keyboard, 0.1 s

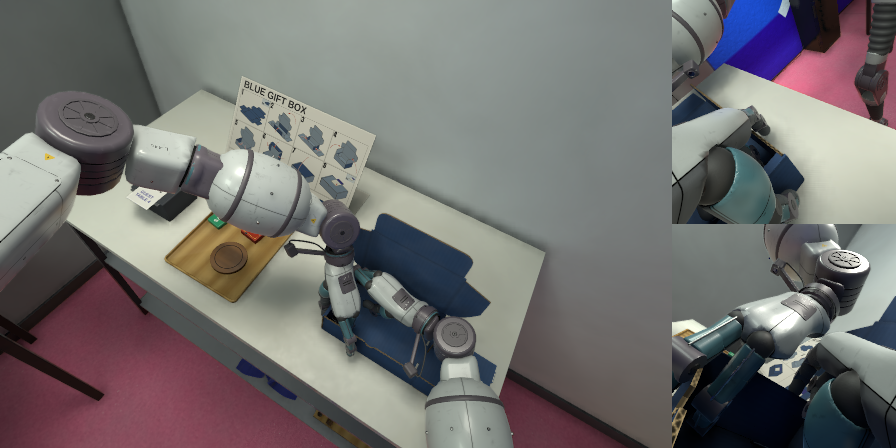R 110 831 423, -45 75 48, -52 -66 54, 41, tips 22 18 144, 22 105 144, 8 54 93. L 39 857 375, -19 98 8, -51 -17 84, 42, tips 28 -55 149, 30 -160 130, 7 -74 154. Camera 883, 5 80 60, 100 -7 0

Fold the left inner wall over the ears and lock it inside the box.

R> x14 L> x15
